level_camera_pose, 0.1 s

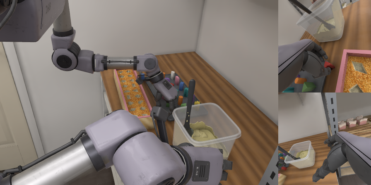R 127 401 359, 2 68 73, 99 7 -9, 96, tips 15 -12 123, 26 105 124, 5 106 125, -16 106 122, -40 102 103. L 126 644 815, -1 100 0, -83 0 56, 28, tips 15 -25 124, 22 -69 125, 5 -69 125, -11 -40 66, -27 -38 59. Base. Camera 698, 1 56 83, 100 -3 0
R532600340502568573599507491096t500500500i500500500m500500500r500500500l500500500 L532661454499600500417500556028t500500500i500500500m500500500r500500500l500500500 B500500500

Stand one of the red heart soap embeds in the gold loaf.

L532664454500600500417499556020t500496500i500505500m500505500r500500499
